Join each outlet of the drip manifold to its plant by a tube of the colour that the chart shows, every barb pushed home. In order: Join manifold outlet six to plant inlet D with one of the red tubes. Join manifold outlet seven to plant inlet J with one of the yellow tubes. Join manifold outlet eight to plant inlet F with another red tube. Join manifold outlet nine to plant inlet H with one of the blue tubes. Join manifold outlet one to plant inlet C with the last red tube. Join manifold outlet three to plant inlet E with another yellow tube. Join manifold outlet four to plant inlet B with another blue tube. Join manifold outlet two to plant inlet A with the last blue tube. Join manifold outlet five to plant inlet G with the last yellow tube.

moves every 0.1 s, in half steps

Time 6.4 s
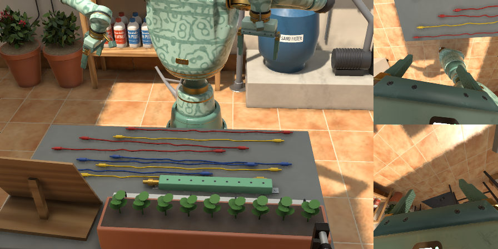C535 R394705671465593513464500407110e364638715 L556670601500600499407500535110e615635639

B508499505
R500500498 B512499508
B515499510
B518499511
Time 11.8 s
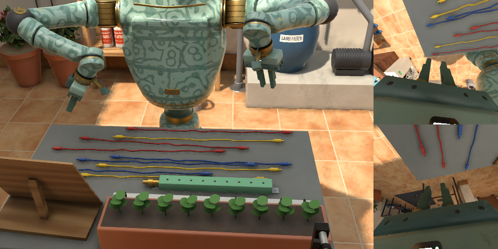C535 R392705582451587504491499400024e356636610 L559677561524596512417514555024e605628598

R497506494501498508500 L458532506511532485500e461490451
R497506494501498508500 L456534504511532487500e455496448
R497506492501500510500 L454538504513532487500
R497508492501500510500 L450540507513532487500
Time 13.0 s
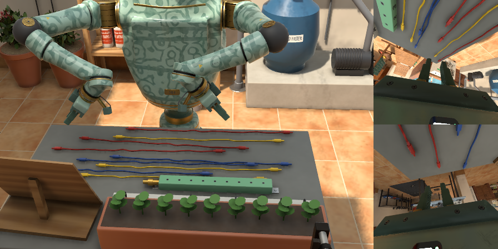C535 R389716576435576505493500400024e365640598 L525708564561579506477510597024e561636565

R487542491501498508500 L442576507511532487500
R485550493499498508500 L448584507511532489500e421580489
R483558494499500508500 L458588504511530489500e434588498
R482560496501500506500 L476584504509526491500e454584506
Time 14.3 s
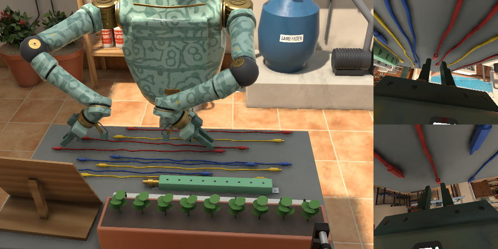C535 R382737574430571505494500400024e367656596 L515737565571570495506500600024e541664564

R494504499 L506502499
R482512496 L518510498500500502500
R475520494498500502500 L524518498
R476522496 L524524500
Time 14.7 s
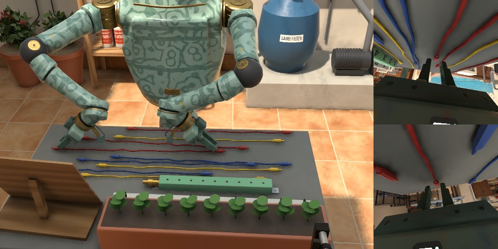C535 R379740573429570504494500400024e366657598 L519740565570571496506500600024e544666565

R480522498500500500500 L520522500500498500500
R486516499 L514516501
R492510501 L508510499
hold
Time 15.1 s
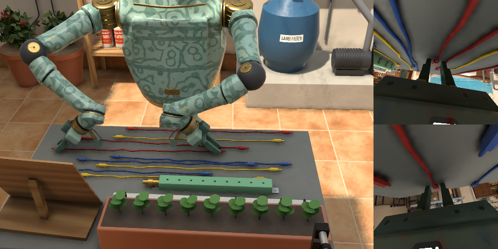C535 R376743573429570504494500400024e365660599 L522743565570571496505500600024e547669566

R498504500 L502502500
hold
R498504502500500500476 L500500500500500500476
hold
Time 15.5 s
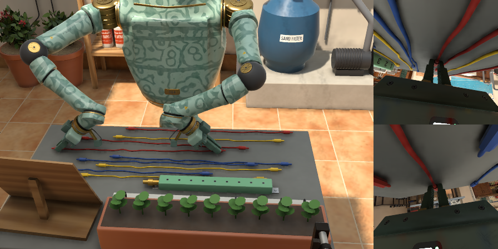C535 R376743573429570503494499400011e365660599 L522743564570571496505500600011e547669566

hold
hold
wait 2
R498480502502504498500 L500476500500498502500
R500452500501508494500 L500448500498494504500
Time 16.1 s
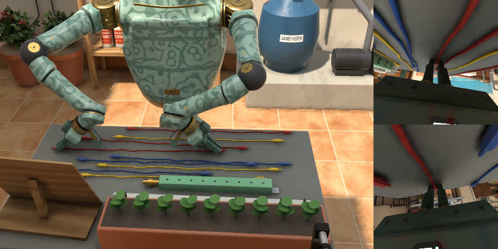C535 R376742573429570505493500400011e365659600 L522742564570571496505500600011e547668565

R507422493499514490500 L500420498499486508500e525436488
R517406488499520490500 L502406496501480512500
R527398483499526488500 L505400491501476514500
R534402479497528486500 L507404489499474514500
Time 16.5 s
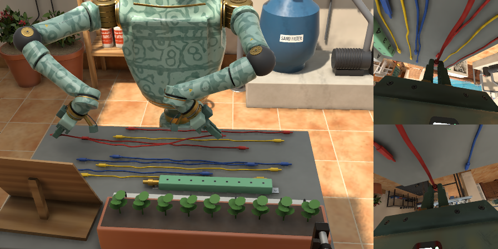C535 R379724571436576512481500402011e362647601 L522723563563577504493501600011e554653563

R544408474496530484500 L509408485498472516500
R551414471494532482500 L510414481498470518500e555440513
R559422468492534481500 L512424477496468520500e554452517
R563430466492534481500 L514432475496468518500e552462519
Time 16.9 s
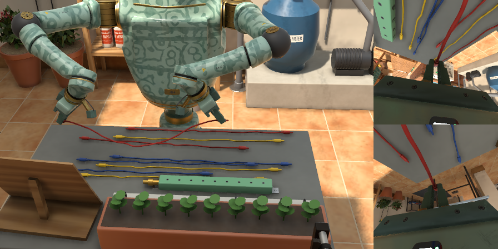C535 R389706565451584521459499409011e365634599 L524706559550585514472501596011e565639566

R565438466490532481500 L513438471494470519500
R569446465488532481500 L515442468492470521500
R575452465486532481500 L517448466490470521500
R579456462486530481500 L519454464488470521500
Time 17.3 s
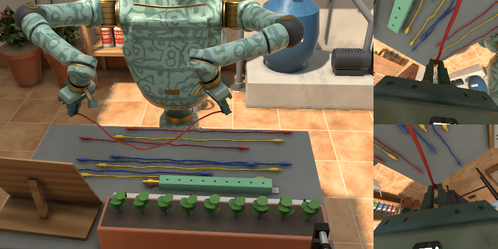C535 R404694558468592524439500420011e372626595 L527694553534592519452500588011e575634570

R581462462484528481500 L518460460486472519500
R587466460482528482500 L518462456484472522500
R593472459480526482500 L520468452482474522500
R599476459476524480500e530500479 L519472448480476522500
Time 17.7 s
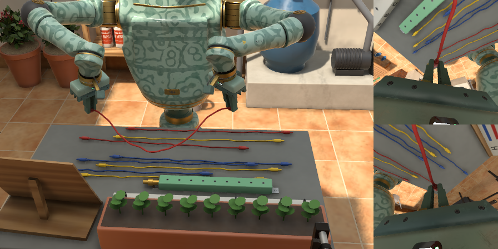C535 R422687550485597518425500434011e379622590 L531686544516598513435500576011e584633575

R603484458474520480500 L519478446480478522500
R604490458474516480500 L517484444478482522500
R608496458472512479500 L516490440476486522500
R608502458470508479500 L516496440474490523500
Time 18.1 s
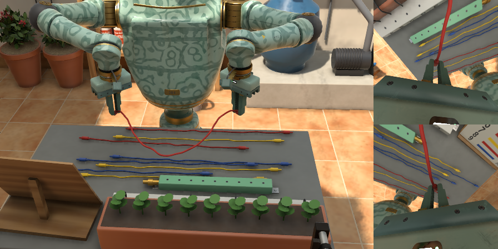C535 R443684541500600501417500444011e387623585 L534682532499600500426499567011e590636579

R609510460470500479500 L514504438472496523500
R607516462470494479500 L510512439472500523500
R605524462470488479500 L506520439472506523500
R599530464470484479500 L504524441474510523500
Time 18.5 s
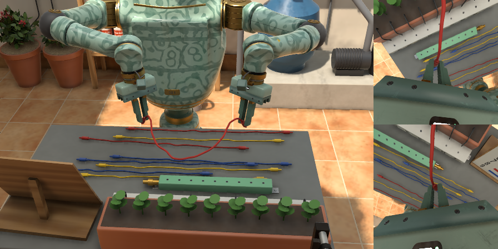C535 R466687533514597482419501442011e395629580 L537684519483597481425500567011e595644582

R591536469472480479500 L501530444474514523500
R584538472474478478500 L499534448476516522500
R574540475476476478500 L495540452478518522500
R568544475478474478500 L492544455480520522500
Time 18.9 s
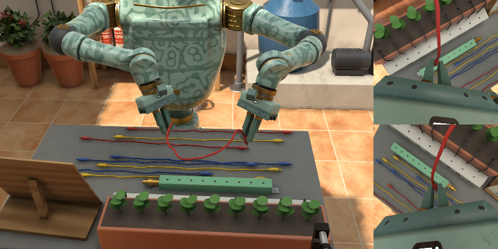C535 R483694527532590469428501430011e401640576 L537691508465589469433500574011e597653584

R560550478480472478500 L490548457480522522500
R554554481482472478500 L488550461482522522500
R551558483482470478500 L484556463484522522500
R549562483484470477500 L480564464486522521500
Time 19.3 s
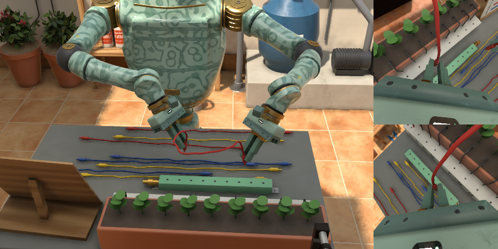C535 R495705522552579467444502417011e404656576 L535702499448578466445500584011e594663584

R545572484486474481500e527574509 L476574464488520519500
R541580486490480483500 L473584466490516517500
R531578489493488491500 L473580474
R522570494 L474572482
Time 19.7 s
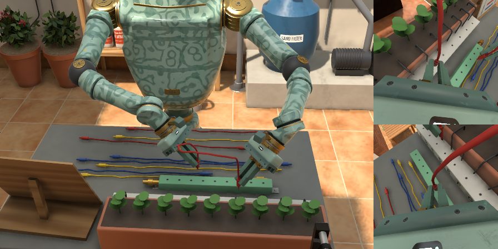C535 R504720518565570470457502410011e411670578 L531718492435569468455500589011e584674580

R512552499 L481554492498502500500
R504538502 L488538497
R500520500 L496518500
L496508502
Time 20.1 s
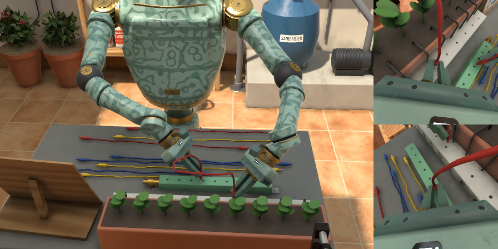C535 R506728518565570470457501410011e415675580 L529726490435569468456500590011e579678579

hold
R500500502
hold
hold
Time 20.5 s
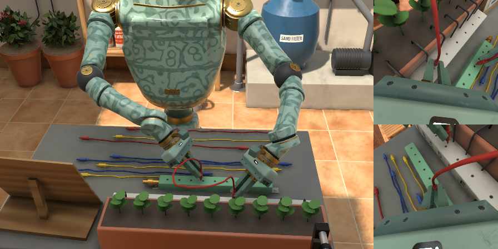C535 R506728518564570470457501410011e415675580 L528727490435569468456500590011e579678579

hold
L500496502
hold
hold
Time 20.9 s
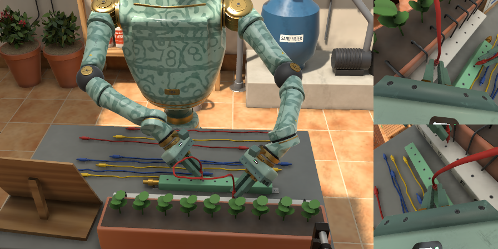C535 R506728518564570470457501410011e415675580 L528726491435569468456500590011e579678579

hold
hold
hold
R506496501 L502504504
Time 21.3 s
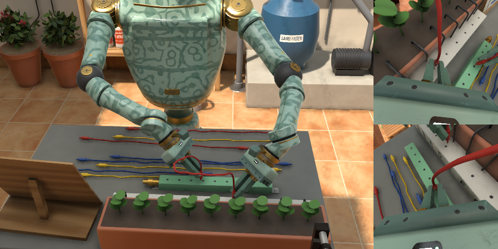C535 R506728518564570470457501410011e415675580 L528726491435569468456500590011e579678579

R510494503 L507510507
R508498503 L507512507
R504506502 L502512504
R500514500 L500512502
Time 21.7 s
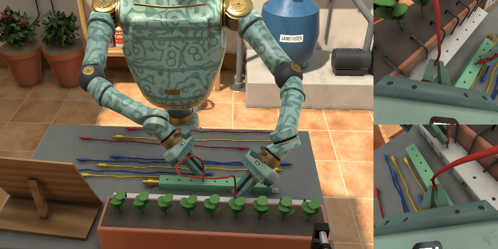C535 R507728518564570470457501410011e416676579 L530729492435569468456500590011e579679580

R498514500 L498514500
R498508502
hold
hold
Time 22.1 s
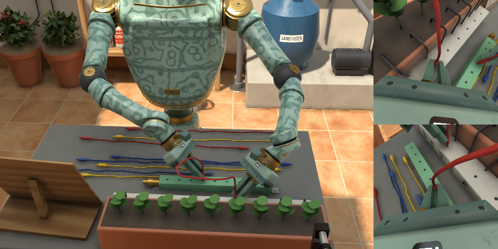C535 R507730518565570469457501410011e416677580 L529730492435569467455500590011e579679580

L500504502
R500506502 L500506502
R500514502 L500512502
R498522502 L498520502
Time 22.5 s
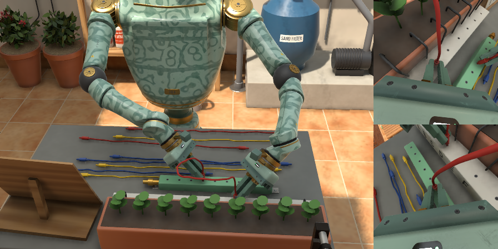C535 R507731518565570469457501410011e417677580 L530731492435568467455501589011e579680580

R498528502 L498528500
R500530502 L498530500502500498500
R500530502 L498530500
R500520502 L498520502
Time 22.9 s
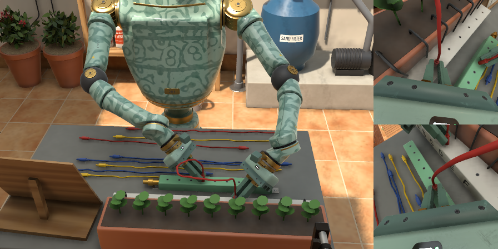C535 R507732518566568468456500410011e417679581 L529732491435568466455501589011e577681580

R498512502 L498512502
R498504500 L498504502
R498498500 L498498502
R498494500 L500494502
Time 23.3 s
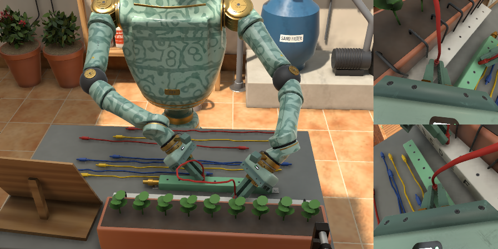C535 R507732518565570470457501410011e417678581 L529732491435569467455500589011e578681580

hold
hold
hold
hold
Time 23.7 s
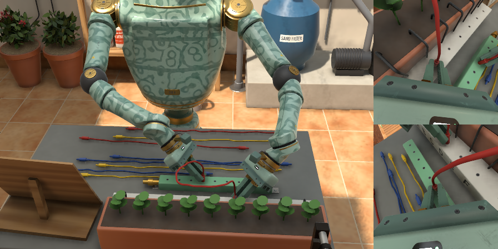C535 R507732518565570470457501410011e417678580 L529732491436569468455500589011e578680580

hold
R498494502
R500498502 L500498502
hold
hold
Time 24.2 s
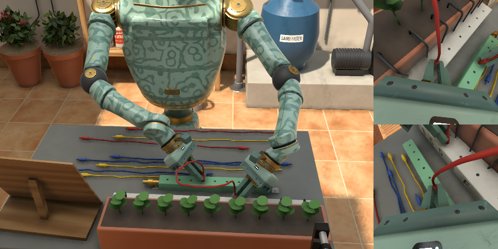C535 R507732518564570470457501410011e418678580 L529732491436569468455500589011e578680580

hold
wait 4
R500498502500500500513 L500498502500500500513
hold
hold
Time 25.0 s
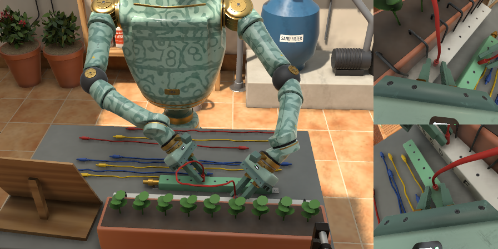C535 R507732518564570470457501410024e417678580 L529732492436569468455500589024e578680580

hold
hold
R490490505 L504492504
R481476508 L511484507
R465460515 L517476510
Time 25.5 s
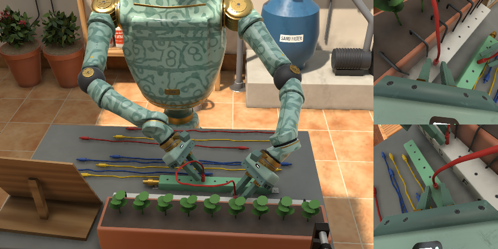C535 R506730519564570470457501410024e414677580 L530731492436569468455500589024e579680580

R456450520 L523470514
R446444523500498504500 L530464519501502492500
R442442526503496512500 L535460525504506480500
R442454524506496522500 L533462527507508471500
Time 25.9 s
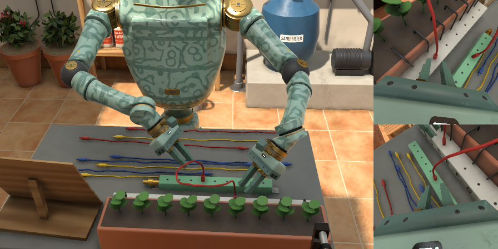C535 R495719523562573471458500409024e401670580 L536724496440574469457502590024e587676583

R441468518509494527500 L527466528507510467500
R443482515511492531500 L521472528509510465500
R441486514509492535500 L517478527509510463500
R439490512509492535500 L513482527509510463500
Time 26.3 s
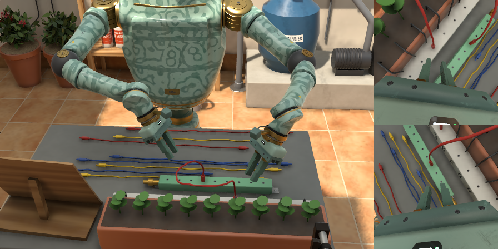C535 R483715527546586477462496408024e397660579 L541718501458588477464507593024e590668582

R437494512510492537500 L511484527509510463500
R435498512512492537500 L508486525507510465500
R435500510510492537500 L504490526507510465500
R435500510510492537500e510460495 L502492526509510463500
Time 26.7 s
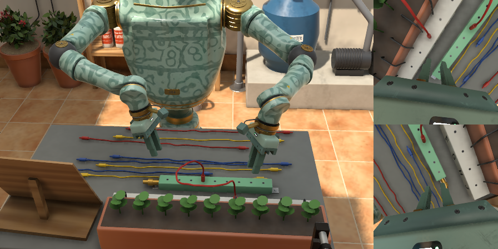C535 R470714529524596485468493405024e397652578 L543715506480596483473511596024e589663580

R435500510509492535500 L500494526509510463500
R434502508512492537500 L498496526507510465500
R434506508512494537500 L499500528507508465500
R435506510510494537500 L498500526509508465500
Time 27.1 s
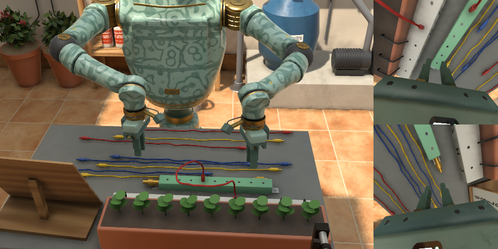C535 R457715530499600492475493403024e399646577 L543715512504599489482512598024e585659576

R435508510509492535500 L496502526509510465500
R435510510510492537500 L496504526507510465500
R434512508510492537500 L497510528507508465500
R434512508510492537500 L497512528509508465500
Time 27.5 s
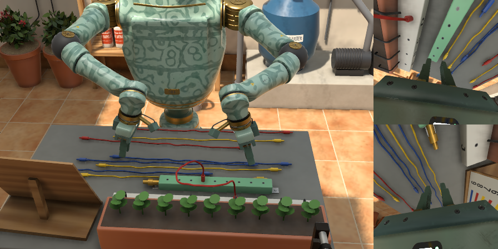C535 R443717532475597498482493402024e402644576 L543716517528596493491510599024e579657572

R434516508510492537500 L497516528509510465500
R432520508509492535500 L496520526507510465500
R434524508509492535500 L498526526507510465500
R434530508507492535500 L502534526507508465500
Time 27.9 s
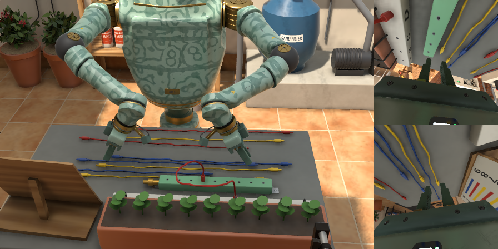C535 R429722534451587502489496401024e405645575 L542720523551586495500506600024e571657568

R436538508508492537500 L506542524507508467500
R442546507507494533500 L510548519507508469500
R452550505507494527500 L511552515506508473500
R466546505504496518500e506550503 L513550509502504484500
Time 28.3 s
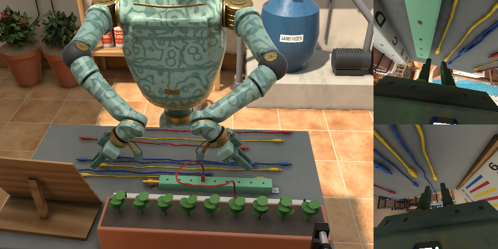C535 R417731535432573504494499400024e409653575 L544730526568573495506501600024e562663567

R478536504e496542504 L513540505501502494500
R488522503500500502500 L510524503
L504508502500500500500
hold
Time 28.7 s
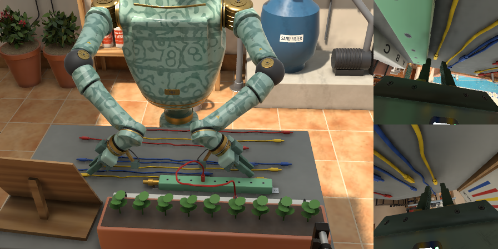C535 R414736535429571504494500400024e409659575 L546736527571571495507500600024e561667567

hold
L514498501
L532498499
R502498502 L552498499
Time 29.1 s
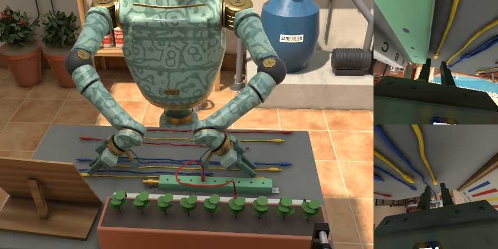C535 R414736535429571504495500400024e409659575 L549736527571571495507500600024e564667568

L564500498
R502498502 L564500498
R502498502 L554500499
L542498500500498500500
